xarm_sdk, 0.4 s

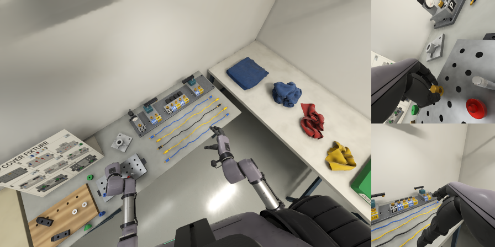R 341 -197 1090, 57 32 -75, 75 -57 33, 96, tips 15 -12 123, 26 105 124, 5 106 125, -16 106 122, -40 102 103. L 351 406 899, -3 38 -93, -100 -8 -1, 17, tips 14 -30 124, 22 -61 126, 5 -62 125, -12 -42 56, -28 -39 51. Base. Camera 213 -17 1765, 35 -11 -93, -30 -95 0
right.set_servo_cartesian([341.5, -196.5, 1090.2, 156.5, -34.7, 66.6])
right.set_gripper_position(850)
right.move_thumb(15.0, -12.1, 123.1)
right.move_index(25.9, 105.4, 124.4)
right.move_middle(5.0, 106.3, 125.3)
right.move_ring(-16.1, 106.2, 121.7)
right.move_little(-39.7, 102.0, 103.2)
left.set_servo_cartesian([351.1, 406.0, 899.2, -179.6, 22.3, -85.0])
left.set_gripper_position(146)
left.move_thumb(14.5, -29.9, 124.2)
left.move_index(21.7, -61.0, 125.7)
left.move_middle(5.0, -61.8, 125.0)
left.move_ring(-11.7, -41.8, 55.9)
left.move_little(-27.6, -39.3, 51.1)
base.move(0.0, 0.0, 0.0)

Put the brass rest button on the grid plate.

right.set_servo_cartesian([341.6, -196.5, 1090.4, 156.5, -34.7, 66.6])
left.set_servo_cartesian([351.1, 406.0, 894.2, -179.6, 22.2, -85.0])
left.set_gripper_position(167)
left.move_thumb(14.6, -28.7, 124.3)
left.move_index(21.7, -62.4, 125.8)
left.move_middle(5.0, -63.0, 125.2)
left.move_ring(-11.7, -41.0, 55.9)
left.move_little(-27.2, -39.0, 51.8)
